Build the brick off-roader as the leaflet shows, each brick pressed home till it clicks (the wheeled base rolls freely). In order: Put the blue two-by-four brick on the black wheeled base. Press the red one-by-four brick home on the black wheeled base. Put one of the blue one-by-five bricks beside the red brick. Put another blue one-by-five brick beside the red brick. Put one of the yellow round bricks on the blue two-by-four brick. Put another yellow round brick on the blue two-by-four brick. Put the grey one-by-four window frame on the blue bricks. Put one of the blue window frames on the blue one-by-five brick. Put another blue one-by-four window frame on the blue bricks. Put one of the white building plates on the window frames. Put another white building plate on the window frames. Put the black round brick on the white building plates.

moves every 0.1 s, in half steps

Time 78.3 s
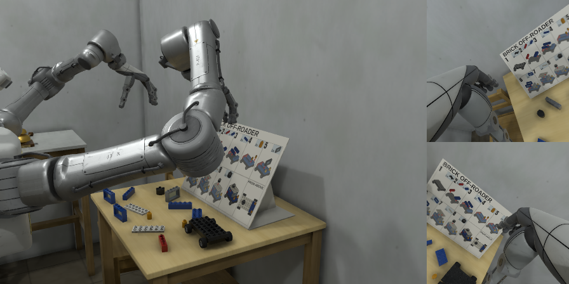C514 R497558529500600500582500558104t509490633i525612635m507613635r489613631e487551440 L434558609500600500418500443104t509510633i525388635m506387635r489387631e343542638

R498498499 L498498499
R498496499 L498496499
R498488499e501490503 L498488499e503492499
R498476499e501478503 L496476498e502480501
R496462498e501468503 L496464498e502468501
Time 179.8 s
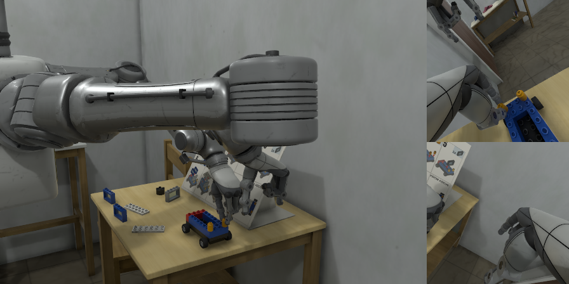C514 R526593466496600508589500546056t511502634i516600636m507547580r489543571e513518366 L507623511501600499446501584002t516463633i517438635m507452568r489454560e430534579

Lt505462480
Lt505462480
Lt505462480
Lt505462480
Lt505462480
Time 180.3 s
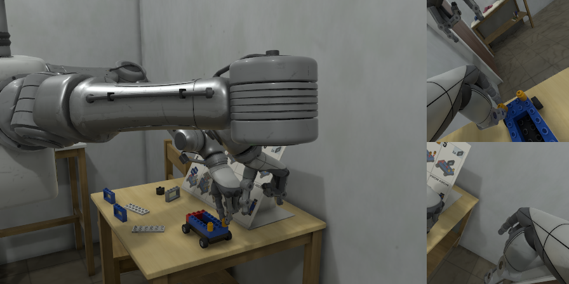C514 R526593466496600508589500546056t511502634i516600636m507547580r489543571e513518366 L507623511501600499446501584002t516463633i517438635m507452568r489454560e430534579

Lt503470487i506531484
Lt501489497i502511496
L497498501t500501500i500499500
L497498501
hold
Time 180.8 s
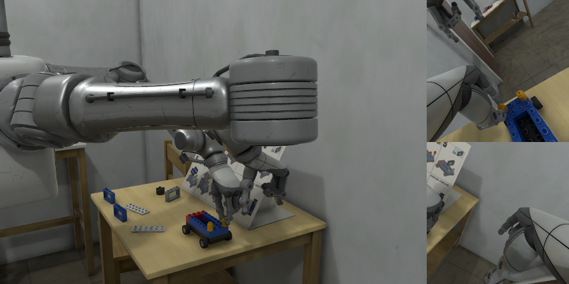C514 R526593466496600508589500546056t511502634i516600636m507547580r489543571e513518366 L507623511501600499446501584005t516465633i517436635m507452568r489454560e430534579

Lt500500499i500500499
L497494501t500502500i500498500
L497474501t499506500i499492500m500501503r500501503
L492452507500498500500t499509500i499488500m500500505r500501506
L475452539500494500500t498510501i499488500m500503506r500501506e468460531
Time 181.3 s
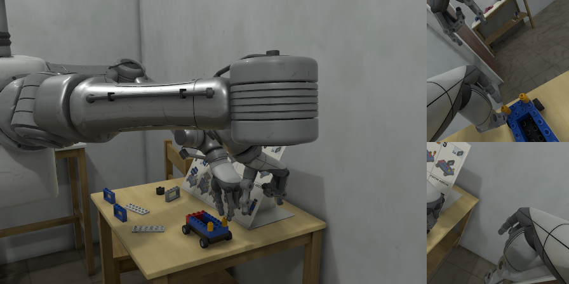C514 R526593466496600508589500546056t511502634i516600636m507547580r489543571e513518366 L507620512501600499446501584011t515469633i517431635m507452570r489454562e429530580

L454466575500490500500t499507501i500492500m499501507r500501506e443466549
L442480603500486500500m499500506r500501505e424476559
L438492610499486502500m499499505r500501504e418486557
L437498611499486502500m500499503e414488552
L435500611501486503500
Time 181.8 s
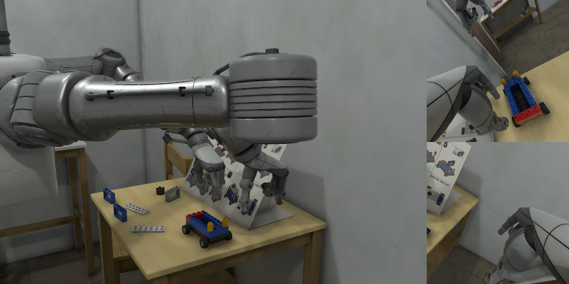C514 R526593466496600508589500546056t511502634i516600636m507547580r489543571e513518366 L494613537501600499437502577025t514478634i517420635m506453579r489456571e409523595

L435502611502486501500
L437504611502486501500i499500500
L435508611501486503500e420500528
L438510610499486502500e425500522
L438514610500484500500e423504518
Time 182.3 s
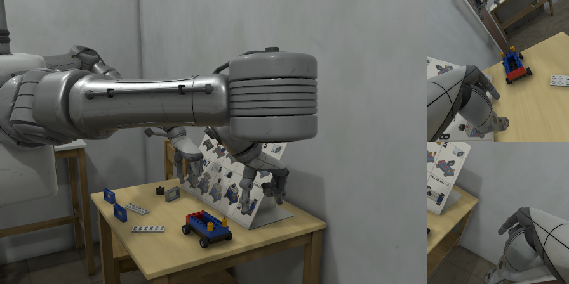C514 R526593466496600508589500546056t511502634i516600636m507547580r489543571e513518366 L477615566501600499427501568025t514478634i516420635m507453580r489456571e386522604

L439518608502486501500e432514514
L443520599501486503500e441516510
L450524587501488503500e456518506
L464528565502490501500e471518503
L477526540e490516502
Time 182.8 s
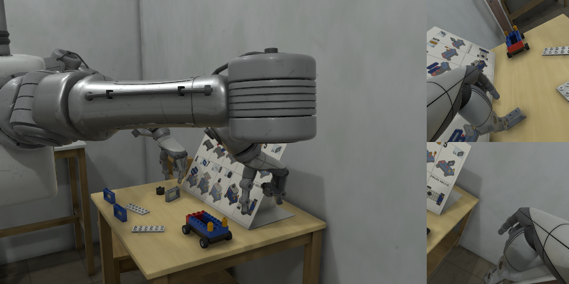C514 R526593466496600508589500546056t511502634i516600636m507547580r489543571e513518366 L464621590500600500420500559025t514478634i516420635m507453580r489456571e370526606

L489516517e500512500
L496506503500498500500
hold
hold
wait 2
L499498497
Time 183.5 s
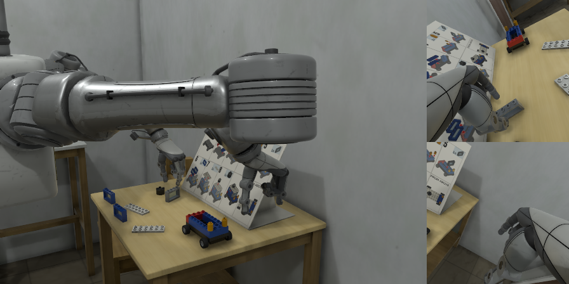C514 R526593466496600508589500546056t511502634i516600636m507547580r489543571e513518366 L463624593500600500419500558025t514478634i516420635m507453580r489456571e370527606

L500498496
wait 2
L498498499
hold
L501504498t500496500i500503500
L502514496t501495500i500504500
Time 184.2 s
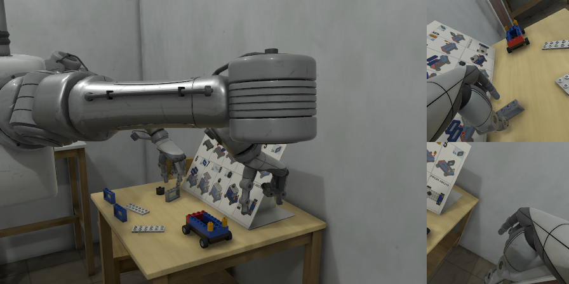C514 R526593466496600508589500546056t511502634i516600636m507547580r489543571e513518366 L463625592500600500419500558023t514476634i516421635m507453580r489456571e370527606

L502530496t501495500i500504500
L501548498t501496500i500504500
L499552497t501496500i500504500
L498538499t501496500i500504500
L498520499t501496500i500504500
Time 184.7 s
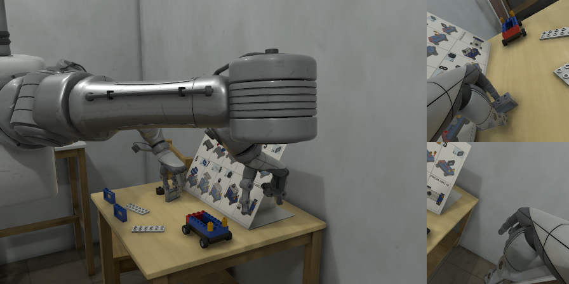C514 R526593467496600508589500546056t511502634i516600636m507547580r489543571e513518366 L464635592500600500419500558014t515470634i516427635m507453580r489456571e373534606

L498506499t501496500i500504500
Lt501496500i500504500
Lt501496500i500504500
Lt500496500i500505500
Lt500496500i500505500
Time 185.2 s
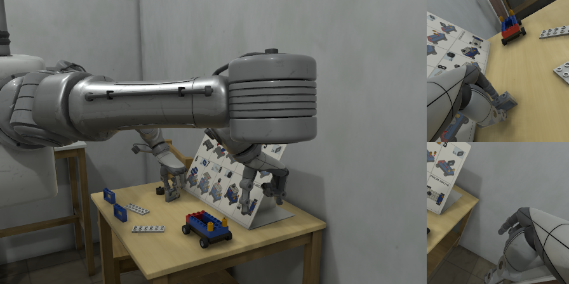C514 R526593466496600508589500546056t511502634i516600636m507547580r489543571e513518366 L464636592500600500419500558004t516463634i517434635m507453580r489456571e373535606

Lt500496500i500505500
Lt501496500i501505500
Lt501496500i501505500
Lt501496500i501505500
Lt500496500i500505500
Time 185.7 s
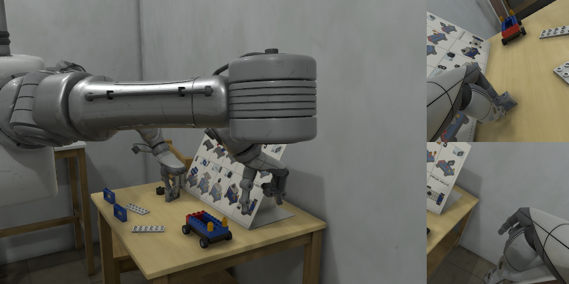C514 R526593466496600508589500546056t511502634i516600636m507547580r489543571e513518366 L464636592500600500419500558000t517458634i518440636m507453580r489456571e373535606

Lt500498500i500503500
L500486496t502485494i503516493m500500499r500500499
L503466490500502500500t504469485i507531483m500500496r500500497e502478501
L510446472500506500500t506458475i509540473e506466501
L524438441500510500500t505460476i508538475m500500497r500500497e522464500
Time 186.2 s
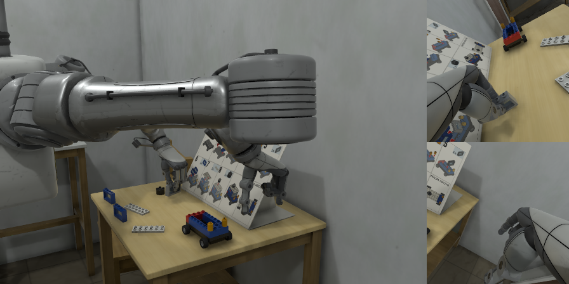C514 R526593467496600508589500546056t511502634i516600636m507547580r489543571e513518366 L465630589500600500420500560000t518455634i518444635m507453577r489456568e373531606

L536442415499512497500t505461477m500500497r500500497e537464494
L542450398499514497500t505461477m500500497r500500497
L547460389498514499500t505462477m500500497r500499497
L548466387498514499500t505462477m500500497r500499497
L548470387499514497500t505462477m500500497r500499497e574486480
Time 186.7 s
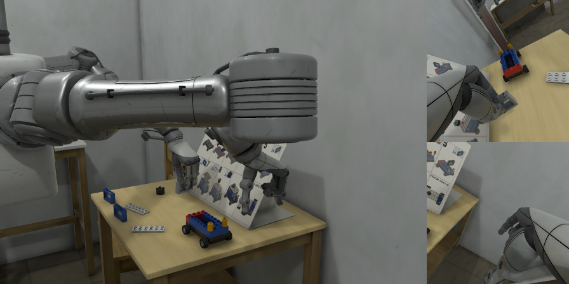C514 R526593466496600508589500546056t511502634i516600636m507547580r489543571e513518367 L478617561501600499428502570000t518455633i518443635m507452572r489455563e386523604

L547474385499514497500t505462477m500500497r500499497
L547480385499514497500t505462477m500500497
L547484385497514496500t505462477m500499497r500499498
L547488385497514496500t505462477r500499499e579514465
L547492385497512496500t505462478e583516458
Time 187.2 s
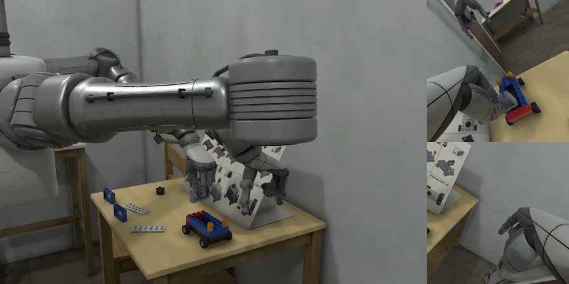C514 R526593466496600508589500546056t511502634i516600636m507547580r489543571e513518366 L491613531503600498438503578000t518455633i518444635m507451568r489454560e407524596

Re503496506 L541504395499512497500t505462478
L534522414499510497500t505462477
L521534443499508497500t505462477
L507540474t505462477
L499530497499500497500t505462478
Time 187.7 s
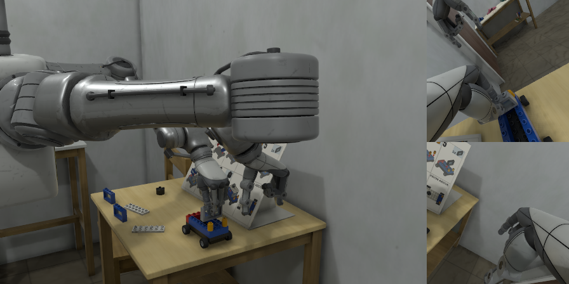C514 R526593466496600508589500546056t511502634i516600636m507547580r489543571e513517367 L498620515504600498443504582000t518455633i518444635m507451568r489453560e421531587

Lt505462478
Lt505462478
Lt505462478
Lt505462478
Lt505462478
Lt505462478
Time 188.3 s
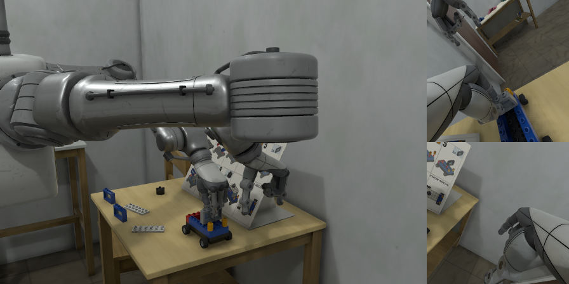C514 R526593466496600508589500546056t511502634i516600636m507547580r489543571e513517367 L498621515504600497443505582000t518455633i518444635m507451568r489453560e421533587

L495500502t505462478
Lt505462478
Lt505462478
Lt505462478
Lt505462478
L497498501t504462478
L499498502496500498500t504462478
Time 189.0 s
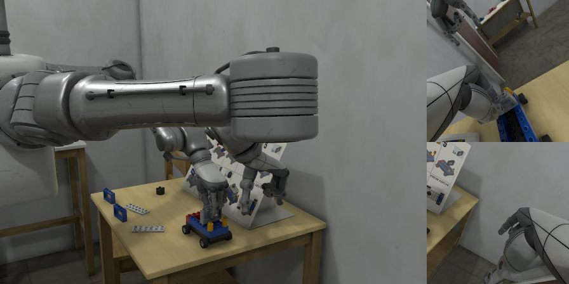C514 R526593466496600508589500546056t511502634i516600636m507547580r489543571e513517367 L497621515505600497443505582000t518455633i518444635m507451568r489453560e421533587

L499500502494500499500t504462478
L497504501t504462478
L497506501t504462478
L496504500t504462478
L496502500t504462478
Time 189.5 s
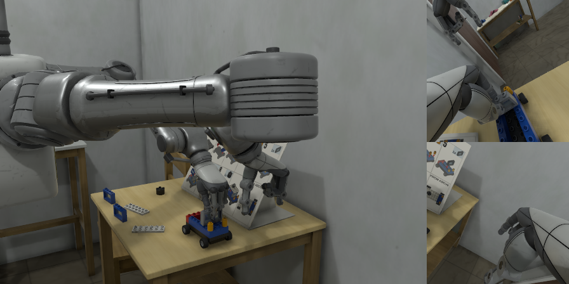C514 R526593466496600508589500546056t511502634i516600636m507547580r489543571e513517367 L498622516505600495443507582000t518455633i518444635m507451568r489453560e420534588

Lt504462478
L497500501t504462478
L496500498t504462478
L495500497t504462478
Lt504462478
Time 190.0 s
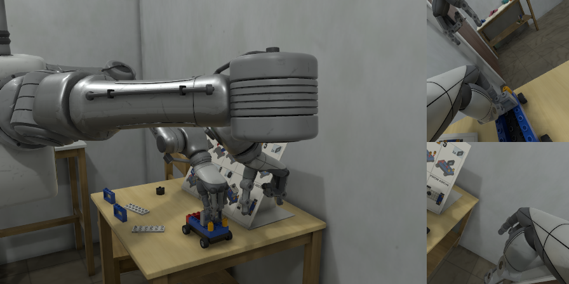C514 R526593466496600508589500546056t511502634i516600636m507547580r489543571e513517367 L498623515505600495443507582000t518455633i518444635m507451568r489453560e420534588

L497500501t504462478
Lt504462478
Lt504462478
Lt504462478
Lt504462478
Lt504462478
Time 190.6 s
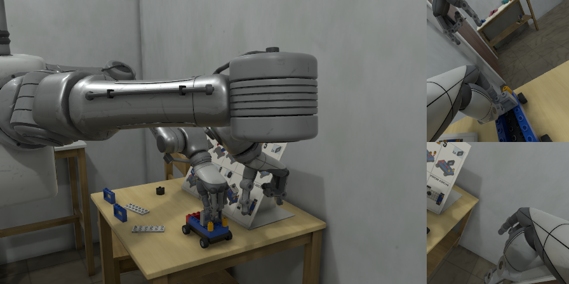C514 R526593466496600508589500546056t511502634i516600636m507547580r489543571e513517367 L498623515505600495443507582000t518455633i518444635m507451568r489453560e420534588

L498506499t504462478
L498514499t504462478
L496518500t504462478
L495518502t504462478
L496522503t504462478
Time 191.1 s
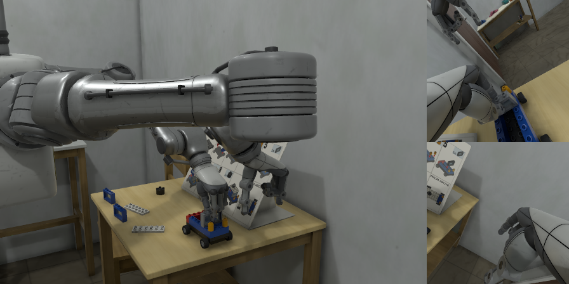C514 R526593466496600508589499546056t511502634i516600636m507547580r489543571e513517367 L498624515506600494443508582000t518455633i518444635m507451568r489453560e420535587

L496524503t505462477
Lt505462477
L495522504t505462477
L495512504t505462478
L494502503t505462478
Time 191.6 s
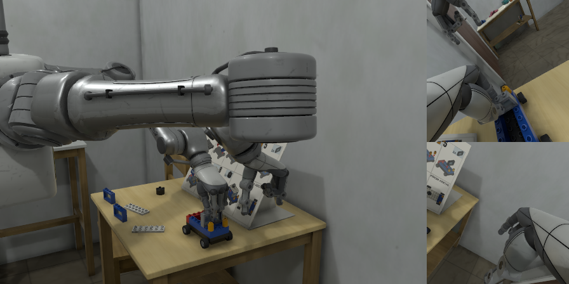C514 R526593466496600508589500546056t511502634i516600636m507547580r489543571e513518367 L498624515505600494443508582000t518455633i518444635m507451568r489453560e420535587

L495500502t505462478
Lt505462478
Lt505462478
Lt505462478
Lt505462478
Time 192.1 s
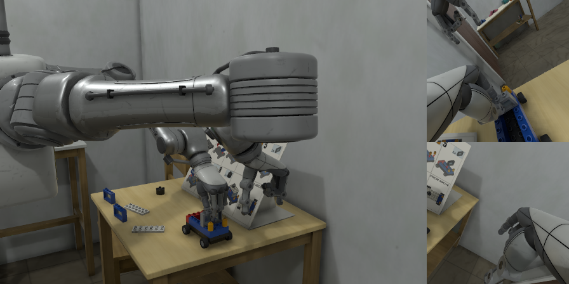C514 R526593466496600508589500546056t511502634i516600636m507547580r489543571e513517367 L498624515505600495443507582000t518455633i518444635m507451568r489453560e420535588

Lt505462478
L495500502t505462478
L493500505t505462478
L490498511t505462478
L486498518t505462478
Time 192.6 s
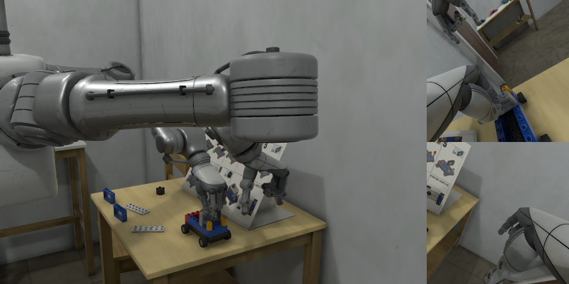C514 R526593466496600508589500546056t511502634i516600636m507547580r489543571e513517367 L497623517505600495443507582000t518455633i518444635m507451568r489453560e419535588

L483498520t505461478
L485498519t505461477
L488498514t505461477
L492498507t505461477
Lt505461477
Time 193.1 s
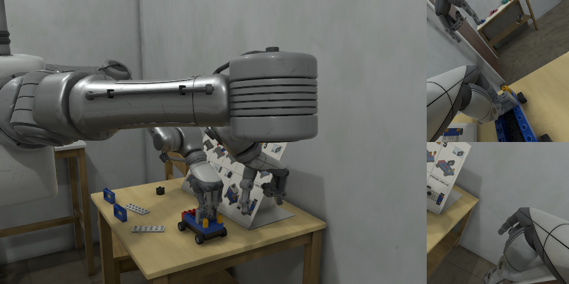C514 R526593466496600508589500546056t511502634i516600636m507547580r489543571e513517367 L494623521505600495443507582000t518455633i518444635m507451568r489453560e416534591

Lt505461477
Lt505461477
Lt505461477
Lt505461477
Lt504470485i506530483
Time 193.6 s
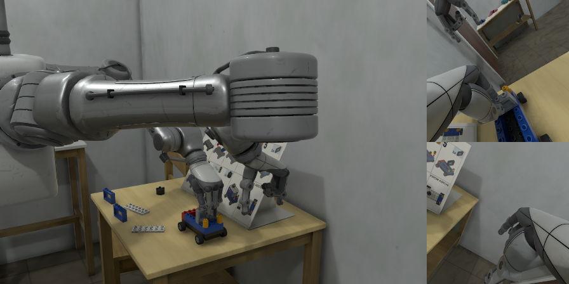C514 R526593466496600508589500546056t511502634i516600636m507547580r489543571e513517367 L494623521505600495443507582000t518455633i518444635m507451568r489453560e416534590

Lt501489496i502511496
L497496501t500501500i500499500
hold
hold
Lt500500499i500500499
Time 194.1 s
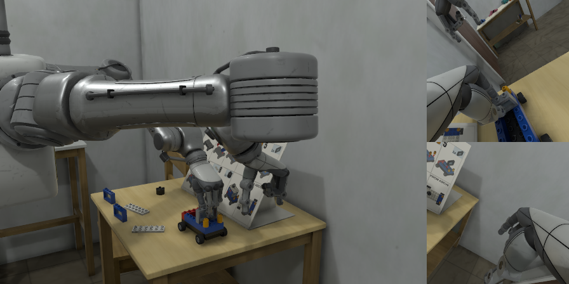C514 R526593466496600508589500546056t511502634i516600636m507547580r489543571e513517367 L494623521505600495443507582000t517458633i518442635m507451568r489453560e416533590

L496494498t500502500i500498500
L496476498t499507500i499492500m500501503r500501503e505476498
L496458500t498511500i498488500m500500505r500501505e505464498
L496466500t498512500i498488500m500501508r500501506e503474499
Li499491500m500501506r500501506e500492500
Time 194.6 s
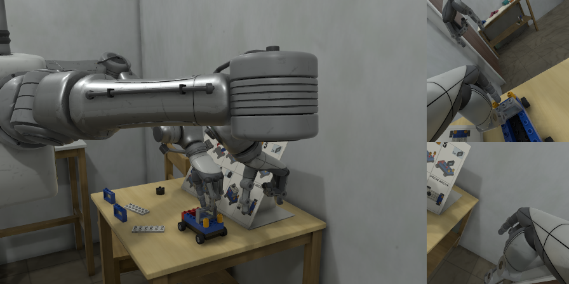C514 R526593466496600508589500546056t511502634i516600636m507547580r489543571e513517367 L494617521505600495443507582013t515470633i516429635m507452574r489455566e416528591

Lt499503501i499497501m500499504r500501505
Lt500500501i500500501m500500502r500502504
L495494502500504500500t500503500i500498500m500500502r500501503
L478470507500514500500t499506500i500494500m500500502
L457448518501526498500t499506500m500500502
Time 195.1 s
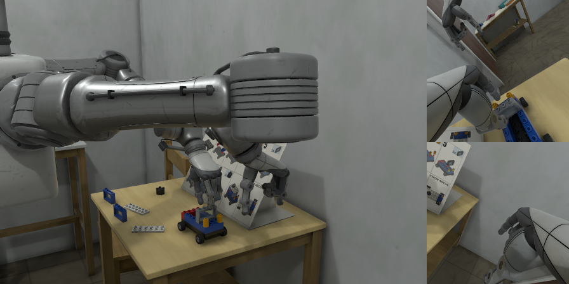C514 R526593466496600508589500546056t511502634i516600636m507547580r489543571e513518367 L492614522505600495449507585022t514476634i516422636m507452578r489457571e415526591

L427456532503542499500m500500502
L403480544503556499500
L391496549502564501500
L389502548502566501500e443526527
L389506548504566502500e450514521
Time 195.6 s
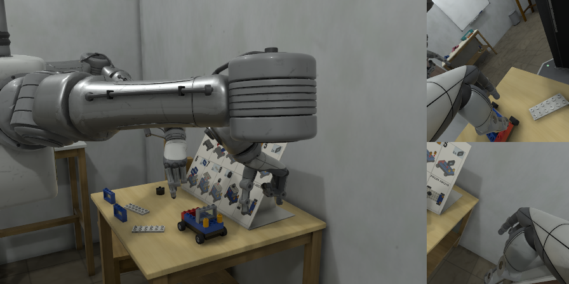C514 R526593466496600508589500546056t511502634i516600636m507547580r489543571e513518367 L467610533505600495497505600025t514478634i516420636m507453580r489456571e399527600

L392510547504564502500e455512517
L391512549503564504500e461506514
L391518549504564505500e467504512
L393522550505564503500e469500508
L395526549505564503500
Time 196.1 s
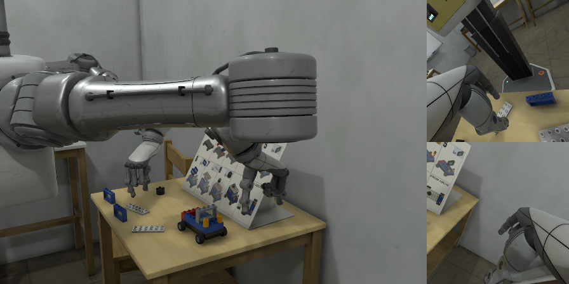C514 R526593466496600508589500546056t511502634i516600636m507547580r489543571e513518367 L442614545503600496546502589025t514478634i516420636m507453580r489456571e386528604

L405532543507558504500
L418534536507552504500
L441536526505540503500
L465532515504528502500
L484520505502516501500
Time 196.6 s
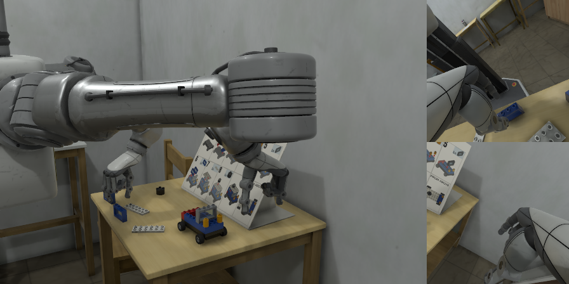C514 R526593466496600508589500546056t511502634i516600636m507547580r489543571e513518367 L424623553500600500579500562025t514478634i516420636m507453580r489456571e381531605

L495506502502506501500
hold
hold
L503510495t500497500i500503500
L506524492500498500500t501494500i500506500e522518493
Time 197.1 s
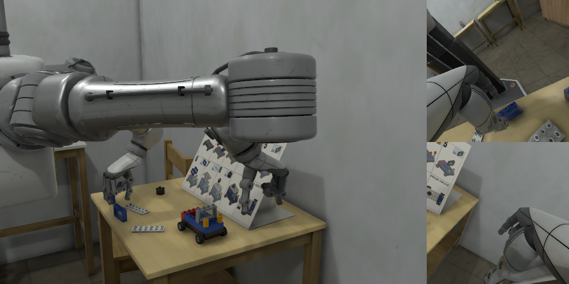C514 R526593466496600508589500546056t511502634i516600636m507547580r489543571e513518367 L425625553500600500579500561023t514476634i516422636m507453580r489456571e383532605

L505544494i500506500e522528493
L501554498t501495500i500506500e517534493
L498546499t501496500i500506500
L497530501t500496500i500506500
L498514499t501496500i501507500
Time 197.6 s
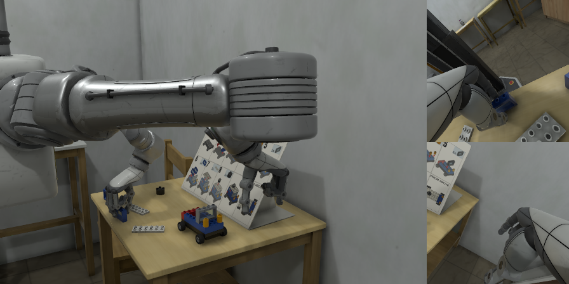C514 R526593466496600508589500546056t511502634i516600636m507547580r489543571e513518367 L425636552500600500579500561011t515469634i516431636m507453580r489456571e386539603

Lt501496500i501507500
Lt501496500i501507500
Lt501496500i501506500
Lt501496500i501507500
Lt501496500i501506499
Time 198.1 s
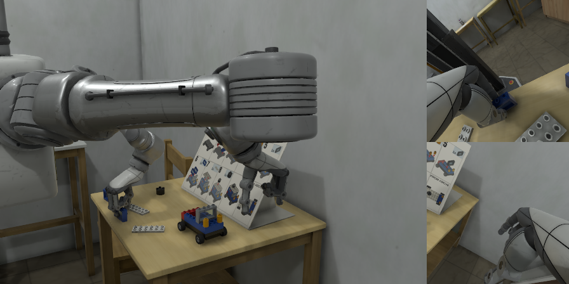C514 R526593466496600508589500546056t511502634i516600636m507547580r489543571e513518367 L425636552500600500579500561001t516463634i518440636m507453580r489456571e386539603

Lt501496500i500505499
Lt501496500i500502499
Lt500499500
Lt501484494i503517493m500500498r500500498
Lt503469485i506532482m500500496r500500497
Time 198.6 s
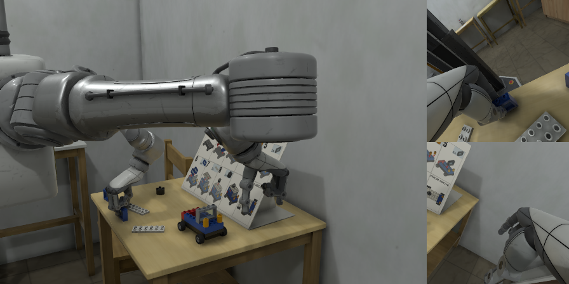C514 R526593466496600508589500546056t511502634i516600636m507547580r489543571e513518367 L426636552500600500579500561000t517459634i518445635m507452580r489456571e386539603

L498496499t505460477i509540473r500500497
L503476499t505461478i509539474m500500497r500500497
L512456495t505461478m500500497r500500497
L539444482499502502500t505462478m500500497r500500497
L568442470t505462478m500500497r500499497
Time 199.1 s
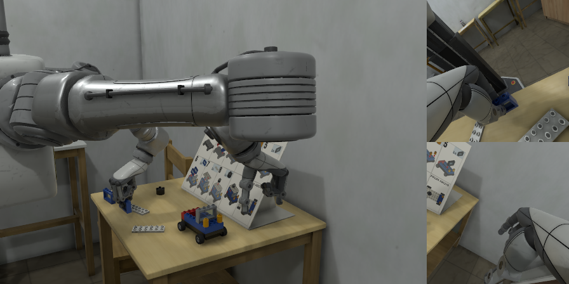C514 R526593466496600508589500546056t511502634i516600636m507547580r489543571e513518367 L431627550500600500579500561000t517458633i518446635m507452573r489456565e388536603

L591450460497502501500t505462478m500500497r500499497e585488472
L602460456497502501500t505462478m500500497r500499497e596492463
L607468455497502501500t505462478m500500497r500499497
L610474454497502501500t505462478m500500497
L608482453497502501500t505462478m500499498r500499498
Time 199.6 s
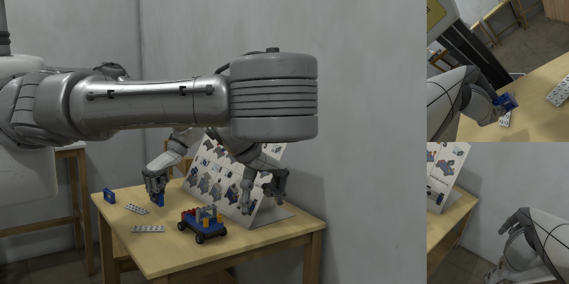C514 R526593466496600508589500546056t511502634i516600636m507547580r489543571e513518367 L456619540498600498580503559000t517458633i518446635m507452569r489455561e412535593

L608488453497502501500t505462478r500499499e593512434
L597498458498502499500t505462479m500499499e585514432
L582506464498502499500t505462479e567520438
L555516477t504462479e548524451
L528522490t504462479
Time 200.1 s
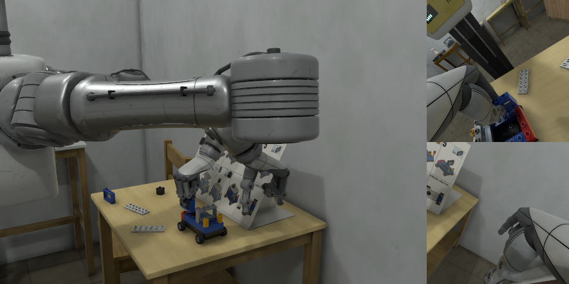C514 R526593466496600508589500546056t511502634i516600636m507547580r489543571e513518367 L480620529496600495581506558000t517458633i518446635m507451568r489454560e432539577

L507518499t504462479
L499506502t504462479
Lt504462479
Lt504462479
Lt504462479
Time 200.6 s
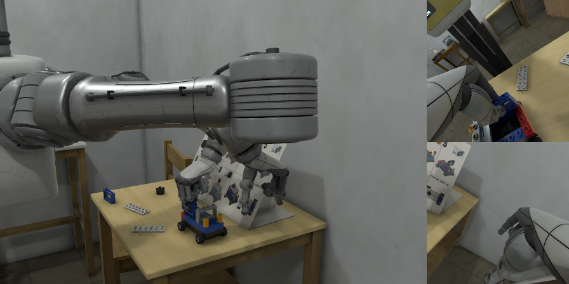C514 R526593466496600508589500546056t511502634i516600636m507547580r489543571e513518367 L481621529497600496581505558000t517458633i518446635m507451568r489454560e433540576

L496500498500496500500t504462479
L495502497501494503500t504462479
L495504497t504462479
L496506498499498502500t504462479
L497506501t504462479
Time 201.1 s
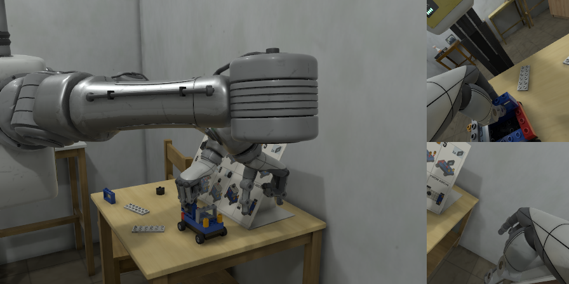C514 R526593466496600508589500546056t511502634i516600636m507547580r489543571e513518367 L481623528496600496579506561000t517458633i518446635m507451568r489454560e433541576

Lt504462479
L496500500t504462479
Lt504462479
L497500501t504462479
L501500503t504462479
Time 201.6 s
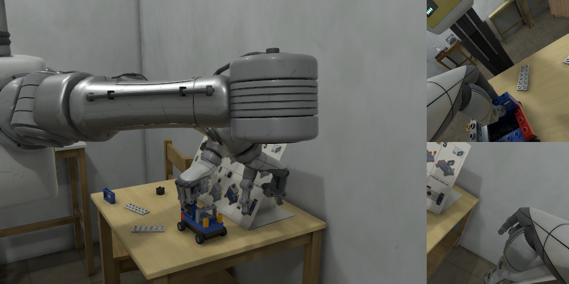C514 R526593466496600508589500546056t511502634i516600636m507547580r489543571e513518367 L481623528496600495579506561000t517458633i518446635m507451568r489454560e432542576

L499500502t504462479
Lt504462479
Lt504462479
Lt504462479
Lt504462479
Lt504462479
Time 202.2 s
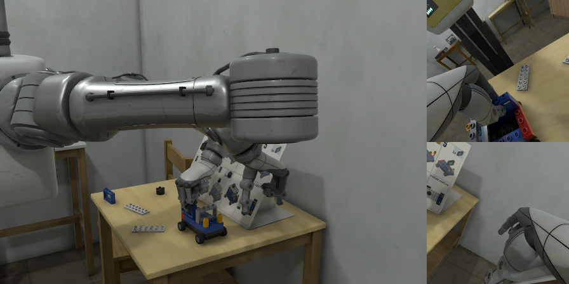C514 R526593466496600508589500546056t511502634i516600636m507547580r489543571e513518367 L481623528496600495579506561000t517458633i518446635m507451568r489454560e433542575

L498502499t503462479
L496508498t503462479
L496516500t503462479
L496522500t503462479
L496524500t505461478
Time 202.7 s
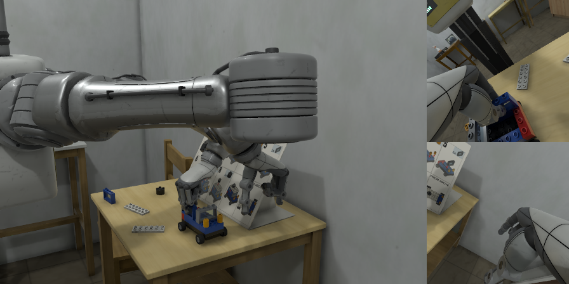C514 R526593466496600508589499546056t511502634i516600636m507547580r489543571e513518367 L481624528496600495579506561000t517458633i518446635m507451568r489454560e433543575

L495528502t505461478
L496530503t505461478
Lt505461478
L495528502t505461478
L496516503t505461478
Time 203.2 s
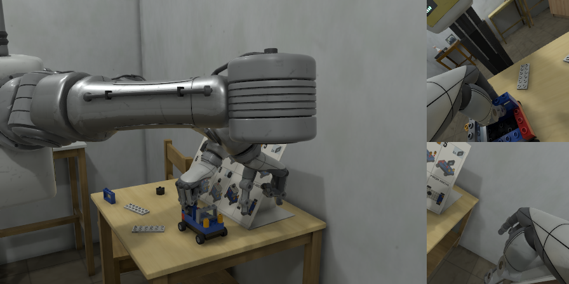C514 R526593466496600508589500546056t511502634i516600636m507547580r489543571e513518367 L481624528496600495579506561000t517458633i518446635m507451568r489454560e433543575

L496502503t505461478e504496497
L496500503t505461478
Lt505461478
L496500500t505461478
Lt505461478
Lt503470486i506531483
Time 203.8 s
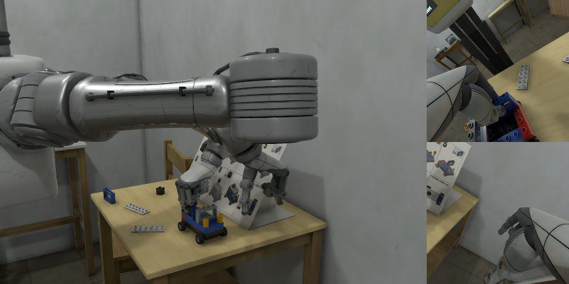C514 R526593466496600508589500546056t511502634i516600636m507547580r489543571e513518367 L481624528496600496579506561000t517458633i518446635m507451568r489454560e433542575

L497498501t501489496i502511495
Lt500501500i500499500
hold
Li500499500
Lt500501500
